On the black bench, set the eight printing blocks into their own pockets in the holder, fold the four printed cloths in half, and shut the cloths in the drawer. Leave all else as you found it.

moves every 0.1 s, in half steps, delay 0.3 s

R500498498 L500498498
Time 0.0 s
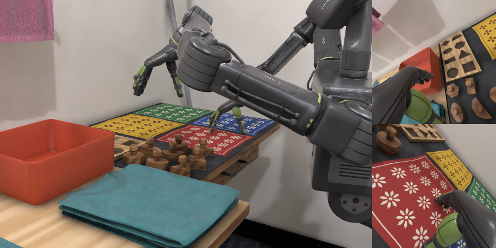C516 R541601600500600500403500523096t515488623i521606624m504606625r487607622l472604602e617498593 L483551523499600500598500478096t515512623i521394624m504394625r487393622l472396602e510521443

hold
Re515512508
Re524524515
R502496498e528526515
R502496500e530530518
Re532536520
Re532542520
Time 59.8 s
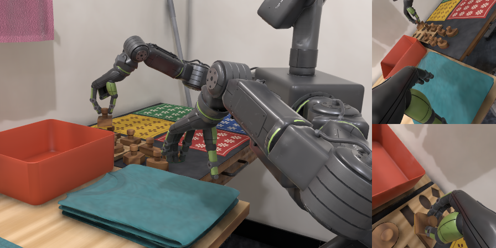C516 R435574559500600500401500517017t515529625i524561625m506560625r490543556l478542551e511553606 L508574444500600500560500420096t515512623i521394624m504394625r487393622l472396602e552548359

R444500517t502523492i498490497m499488495
R444500517502500504500
R446500516
R446500516502498504500
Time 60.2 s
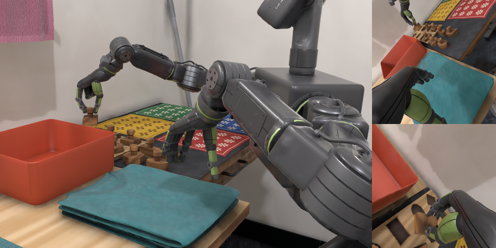C516 R422574563498600501401498516017t515529625i524561625m506560625r490543556l478542551e506554601 L508574444500600500560500420096t515512623i521394624m504394625r487393622l472396602e552548359

R446504518501498506500
R448508518501500506500e479494475
R451518518
R456526517
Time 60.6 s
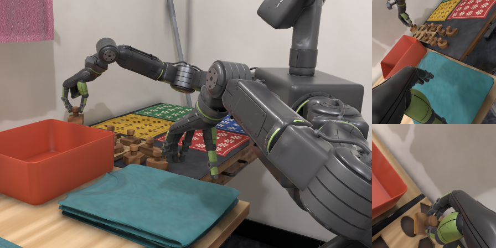C516 R409575567496600502401496515016t515530625i524561625m506561625r490543556l478542551e500554595 L508574444500600500560500420096t515512623i521394624m504394625r487393622l472396602e552548359

R464532516
R474532513
R485526510t501518494i498491496m500489495
R491518507t501515496i498492497m500490496
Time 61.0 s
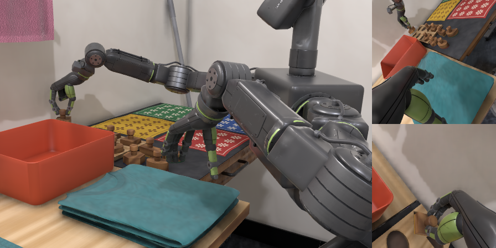C516 R398579570494600502401494515016t515530625i524561625m506561625r490543556l478542551e495553589 L508574444500600500560500420096t515512623i521394624m504394625r487393622l472396602e552549359

R498508504
R500500500m500491496
Rt501517495i498493498
hold
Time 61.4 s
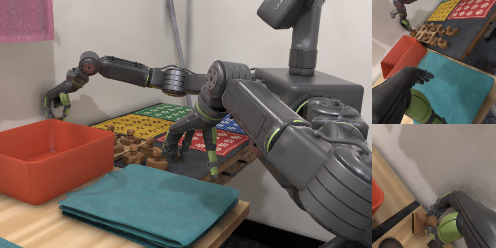C516 R393586573494600502401494515017t515529625i524561625m506560625r490543556l478542551e494555586 L508574444500600500560500420096t515512623i521394624m504394625r487393622l472396602e552549359

hold
hold
hold
R502496498
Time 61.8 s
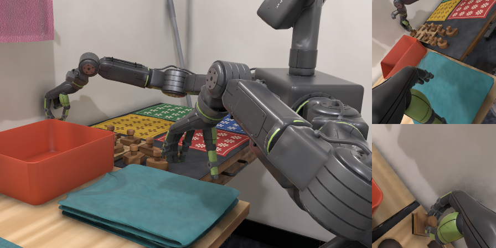C516 R393586573494600502401493515017t515529625i523561625m506560625r490543556l478542551e493556586 L508574444500600500560500420096t515512623i521394624m504394625r487393622l472396602e552549359

Rt501519495i499492498m500490496
Rt501519494i499492497
hold
R502496500t501520494i498491497
R500498500m499489495
R496500500502496502500
R496504500t501521493
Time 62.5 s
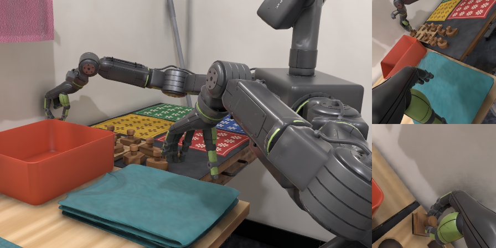C516 R393586573494600502401493515017t515529625i524561625m507560626r490543556l478542551e493556586 L508574444500600500560500420096t515512623i521394624m504394625r487393622l472396602e552549359

R498504500
R500504500t501522493i499490497m499488495
R502504500m499488494
R502506500
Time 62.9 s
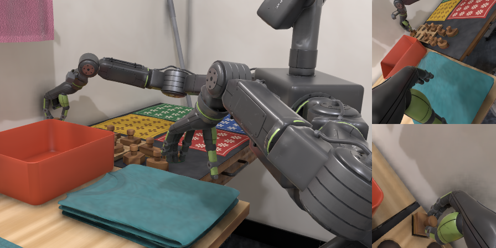C516 R392587573493600503401493513017t515529625i523561625m507560626r490543556l478542551e493556585 L508574444500600500560500420096t515512623i521394624m504394625r487393622l472396602e552549359

R502508500
R502508500
R502506500
R502506500
